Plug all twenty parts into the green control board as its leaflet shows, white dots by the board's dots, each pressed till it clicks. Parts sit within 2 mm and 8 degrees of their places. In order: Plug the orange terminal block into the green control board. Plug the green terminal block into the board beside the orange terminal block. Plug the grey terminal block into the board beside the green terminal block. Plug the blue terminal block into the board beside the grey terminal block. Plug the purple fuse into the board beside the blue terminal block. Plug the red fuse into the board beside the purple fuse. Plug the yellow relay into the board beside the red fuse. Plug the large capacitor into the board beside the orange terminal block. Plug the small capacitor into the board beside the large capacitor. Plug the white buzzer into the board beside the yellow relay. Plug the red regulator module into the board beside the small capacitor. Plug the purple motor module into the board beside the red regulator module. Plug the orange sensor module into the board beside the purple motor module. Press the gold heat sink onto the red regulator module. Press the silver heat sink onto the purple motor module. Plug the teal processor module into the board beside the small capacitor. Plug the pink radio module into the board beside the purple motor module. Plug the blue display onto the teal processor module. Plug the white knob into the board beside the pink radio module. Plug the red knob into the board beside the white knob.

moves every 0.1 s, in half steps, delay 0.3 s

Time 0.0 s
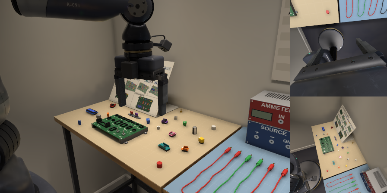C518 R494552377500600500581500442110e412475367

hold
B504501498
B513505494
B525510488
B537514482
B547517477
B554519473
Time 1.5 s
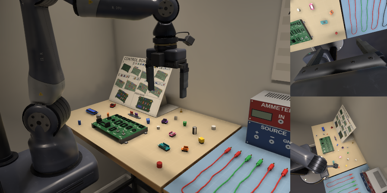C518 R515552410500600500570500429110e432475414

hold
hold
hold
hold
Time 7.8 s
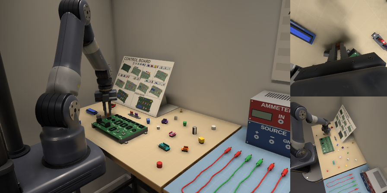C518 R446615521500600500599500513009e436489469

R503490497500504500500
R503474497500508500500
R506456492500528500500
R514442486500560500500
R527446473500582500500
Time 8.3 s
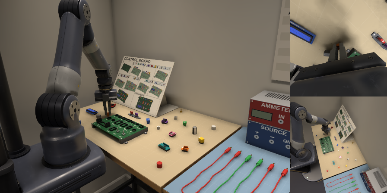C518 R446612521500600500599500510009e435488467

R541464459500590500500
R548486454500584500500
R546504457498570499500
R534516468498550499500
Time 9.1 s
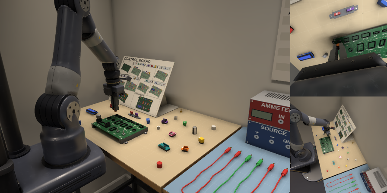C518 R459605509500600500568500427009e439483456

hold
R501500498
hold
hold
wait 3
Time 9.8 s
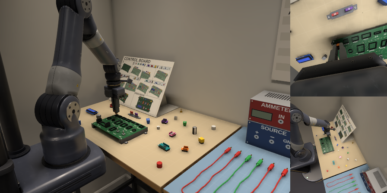C518 R459606509500600500568500427009e439483457

hold
R500502500500502500500
R500506500
R501508498
R500506497
R500506497
R500506497
R501506498
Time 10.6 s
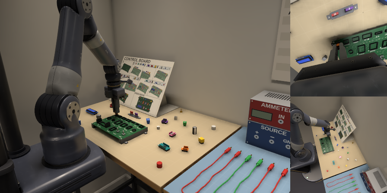C518 R459607509500600500568500427009e440484458

R501506498
hold
hold
hold
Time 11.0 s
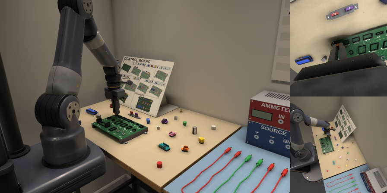C518 R459609509500600500568500427009e440484459

R498508499
R498514499
R498520499
R500526497
R500526497
R500524497
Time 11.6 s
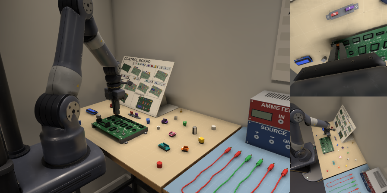C518 R459609509500600500568500426009e440484459

R500512497
R500502497
R500498497
hold
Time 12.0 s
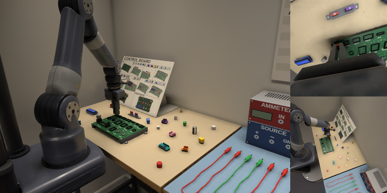C518 R459609509500600500568500426009e440484459

hold
hold
hold
R500498497500500500518
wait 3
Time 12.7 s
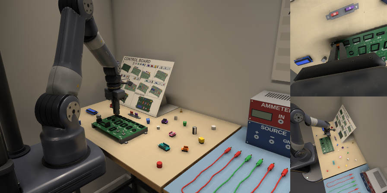C518 R459609509500600500568500426009e440484459

hold
hold
R500490500
R500472500
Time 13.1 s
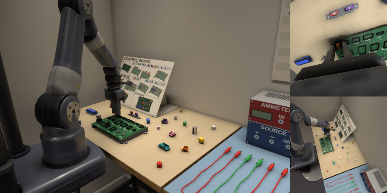C518 R459609509500600500568500426027e440484459

R523464491500498500500
R563466477500492500500
R598478466500486500500
R616490463500480500500
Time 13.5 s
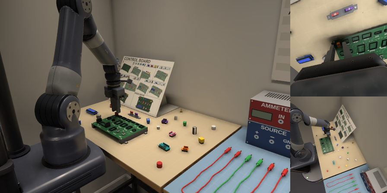C518 R461604509500600500568500427027e440483456

R620496461500474500500
R622500458500472500500
R624500459500472497500
R625500458500472497500
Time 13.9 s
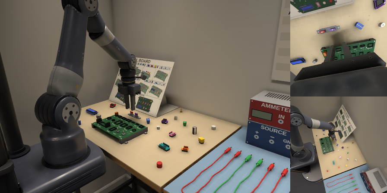C518 R484601501499600500578501437027e449483452

R624500459498472499500
R624500459498472499500
R623502461501474498500
R617506462501476498500
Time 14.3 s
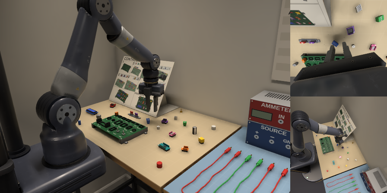C518 R510601493500600500589500455027e462488451

R596514468498482499500
R572526476498488499500
R545530486
R519528492
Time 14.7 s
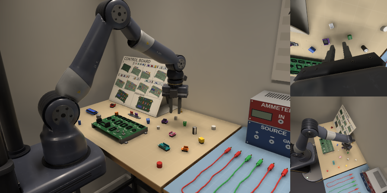C518 R535603485499600500596501471027e476495449

R504518498
hold
R497500500
hold
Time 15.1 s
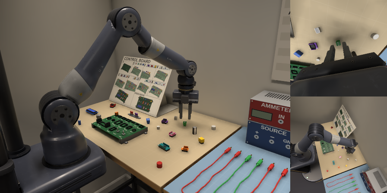C518 R541609483500600500596500473027e481500450

hold
hold
hold
hold
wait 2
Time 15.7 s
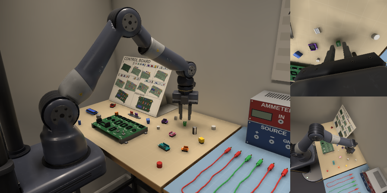C518 R541609483500600500596500473027e481500450

R496512499500502500500
R496524499500504500500
R497526497
R500520497
R498512499
hold
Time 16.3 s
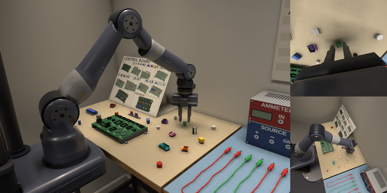C518 R541613483500600500596500471027e482501451

hold
hold
hold
R500498497500502500473
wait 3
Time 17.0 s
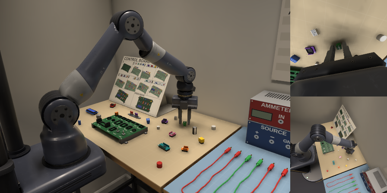C518 R540615483500600500596500471027e483502451

hold
hold
R497490500
R497476500501498498500
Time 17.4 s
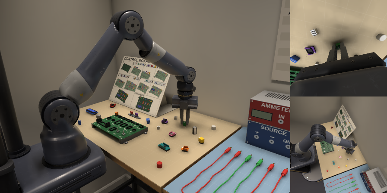C518 R541615483500600500596500470014e483502451

R482458503501492498500
R456442510500482500500
R425444519499470502500
R399464526500458500500
R382484530500452500500
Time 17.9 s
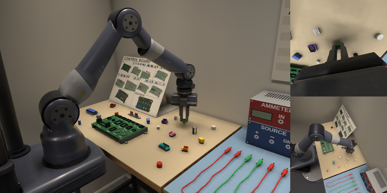C518 R538608484501600500597500474014e477497450

R379496530500450500500
R381500532500450503500
R381500532500450503500
R381498532502450501500
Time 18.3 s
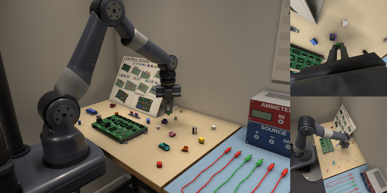C518 R516602490501600500600499506014e462488450

R379498530500450500500
R385500530500452500500
R391502529502456501500
R408506523500468503500
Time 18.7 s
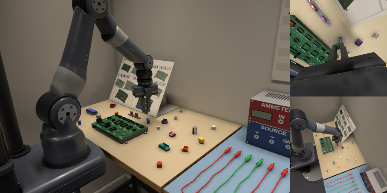C518 R490602497501600500591499542014e450483451

R425512519500480503500
R450516513502492501500
R476518507
R494514501
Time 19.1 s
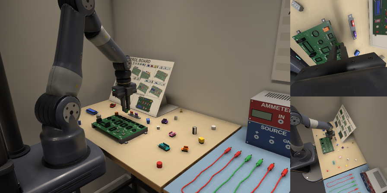C518 R468603503500600500575500566014e441482452

R501508498500500500500
hold
hold
hold
